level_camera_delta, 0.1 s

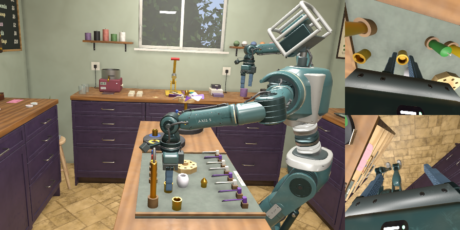R 454 228 1725, 0 100 0, 58 0 81, 110. L 6 453 870, 0 100 -1, -6 1 100, 31. Base. Camera 1368, 1 24 97, 100 -4 0

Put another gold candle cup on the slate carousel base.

L500500500500500500469 B500500500
